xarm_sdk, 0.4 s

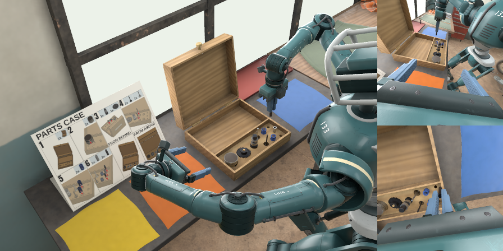R 337 -170 912, -1 -1 -100, -41 -91 1, 9. L 469 245 981, -38 -85 -37, -91 41 0, 110. Base. Camera 99 956 1907, 34 -63 -69, -90 -43 -5
right.set_servo_cartesian([336.7, -169.9, 912.4, 179.2, 0.2, -24.3])
right.set_gripper_position(67)
left.set_servo_cartesian([469.3, 245.3, 981.0, -179.8, -68.1, -114.3])
left.set_gripper_position(850)
base.move(0.0, 0.0, 0.0)

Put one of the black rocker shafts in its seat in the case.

right.set_servo_cartesian([335.7, -148.3, 878.9, 179.6, 0.3, -23.4])
right.set_gripper_position(2)
left.set_servo_cartesian([469.4, 245.3, 981.1, -179.7, -68.1, -114.3])
base.move(-0.1, -0.1, 0.0)
